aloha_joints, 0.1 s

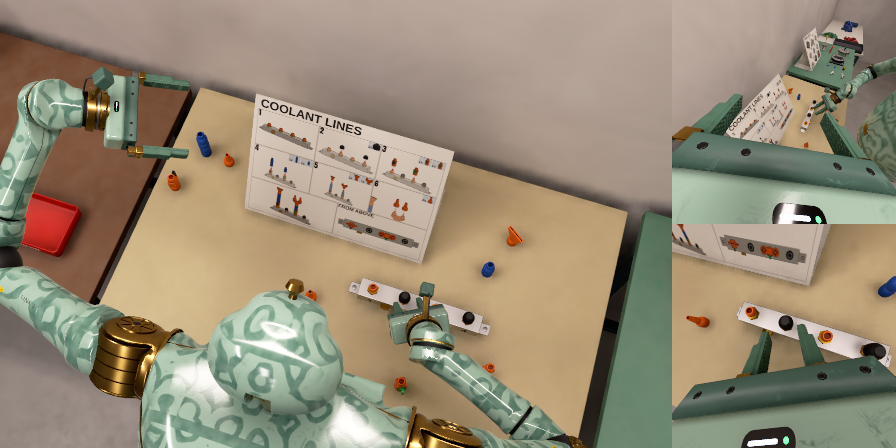R joints 23 47 -64 126 31 -71 -116, 368 -125 91, 54 31 -78, 50 -87 0, 37. L joints 36 73 -3 104 -74 86 -75, 433 317 512, 36 -86 -35, -93 -34 -13, 110. Torso joints 434. Base. Camera -109 -152 1663, 36 13 -93, 32 -95 -1
[0.626, 1.272, -0.044, 1.815, -1.288, 1.493, -1.316, 1.00, 0.394, 0.812, -1.112, 2.193, 0.535, -1.236, -2.021, 0.34, 0.434, 0.000, 0.000, 0.000]

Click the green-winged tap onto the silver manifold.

[0.625, 1.272, -0.044, 1.815, -1.289, 1.492, -1.316, 1.00, 0.272, 0.906, -1.089, 2.354, 0.439, -1.263, -1.957, 0.40, 0.434, 0.000, 0.000, 0.000]
